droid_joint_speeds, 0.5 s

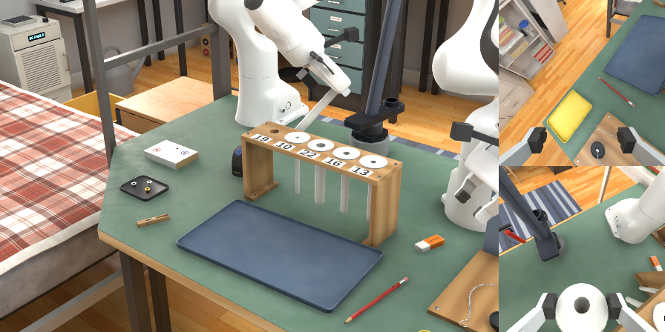R joints 57 -9 3 145 48 60 -127, 183 51 948, -58 26 -77, 40 92 1, 54. L joints -40 -26 3 164 70 43 42, 401 530 946, 63 -32 -71, -64 -74 -23, 80. Camera 1183 962 1467, -56 -68 -47, -76 65 -3

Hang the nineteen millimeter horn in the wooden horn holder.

[-0.17, -0.08, -0.15, -0.16, -0.28, 0.28, 0.01, 0.44, 0.00, 0.00, 0.00, 0.00, 0.00, 0.00, 0.00, 0.00]
